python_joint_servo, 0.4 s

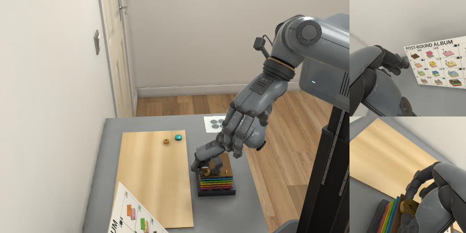R joints -8 21 -31 115 -22 -88 77, 451 -223 938, 1 2 -100, 72 -69 -1, 9, tips 16 27 108, 25 61 109, 6 44 65, -13 41 58. L joints 98 57 -64 86 -102 85 -129, 603 61 1367, 0 0 -100, -100 0 0, 96, tips 17 13 122, 29 -106 123, 6 -107 125, -18 -107 121. Torso joints 818. Base. Camera 1103 476 1858, -49 -66 -58, -79 61 -3
right.servo_j([-0.140, 0.360, -0.547, 2.009, -0.378, -1.532, 1.343])
right.gripper.move(0.009)
right.move_thumb(0.016, 0.027, 0.108)
right.move_index(0.025, 0.061, 0.109)
right.move_middle(0.006, 0.044, 0.065)
right.move_ring(-0.013, 0.041, 0.058)
left.servo_j([1.718, 0.995, -1.123, 1.501, -1.788, 1.479, -2.257])
left.gripper.move(0.096)
left.move_thumb(0.017, 0.013, 0.122)
left.move_index(0.029, -0.106, 0.123)
left.move_middle(0.006, -0.107, 0.125)
left.move_ring(-0.018, -0.107, 0.121)
torso.move(0.818)
base.move(0.000, 0.000, 0.000)

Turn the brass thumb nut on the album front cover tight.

right.servo_j([-0.076, 0.221, -0.533, 1.905, -0.490, -1.734, 1.548])
right.gripper.move(0.000)
right.move_thumb(0.019, 0.035, 0.104)
right.move_index(0.024, 0.052, 0.105)
right.move_middle(0.006, 0.045, 0.063)
right.move_ring(-0.013, 0.042, 0.056)
left.servo_j([1.720, 0.995, -1.122, 1.503, -1.787, 1.481, -2.255])
